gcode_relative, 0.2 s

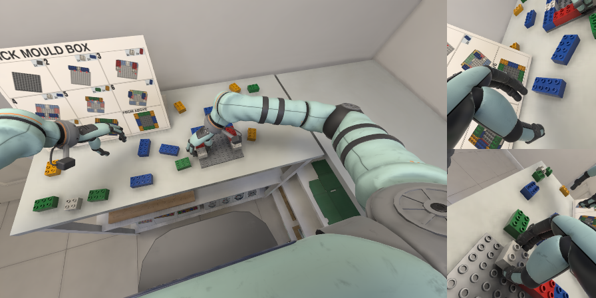R 411 -34 28, -4 0 -100, -2 100 0, 26, tips 13 19 104, 20 57 105, 6 58 104. L 465 221 86, 0 0 -100, -70 71 0, 46, tips 13 -10 104, 20 -69 105, 6 -69 106. Base. Head -15 53. Camera 141 -19 529, 46 -16 -87, -26 -96 4

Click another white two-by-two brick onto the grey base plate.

T1 G91 G1 X-0.6 Y-0.3 Z1.7 A0.0 B0.0 C0.0 S10.6
T2 G91 G1 X-0.7 Y-0.2 Z0.5 A0.0 B0.0 C0.0 S46.8
